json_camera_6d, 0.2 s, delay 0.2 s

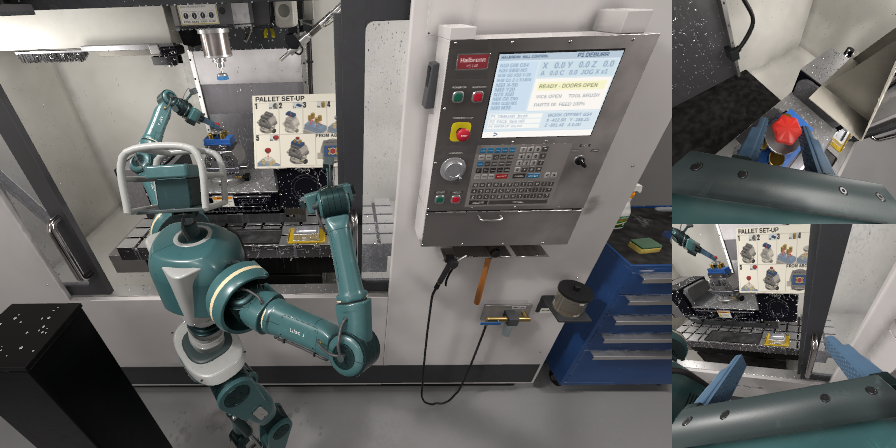R -29 -79 902, -11 -17 98, 96 -28 6, 110. L -537 -437 1478, 66 29 69, 54 44 -71, 44. Base. Camera 1886, -3 -83 -55
{"right": {"position": [-0.029, -0.079, 0.902], "rotation": [-0.263, -0.945, -0.196, 0.958, -0.280, 0.060], "gripper": 0.110}, "left": {"position": [-0.537, -0.437, 1.478], "rotation": [0.514, -0.848, -0.132, 0.545, 0.441, -0.713], "gripper": 0.044}, "base": [0.000, 0.000, 0.000]}

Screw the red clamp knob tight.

{"right": {"position": [-0.029, -0.079, 0.902], "rotation": [-0.264, -0.944, -0.197, 0.958, -0.280, 0.060], "gripper": 0.110}, "left": {"position": [-0.535, -0.436, 1.478], "rotation": [0.133, -0.986, 0.101, 0.968, 0.108, -0.225], "gripper": 0.044}, "base": [0.000, 0.000, 0.000]}
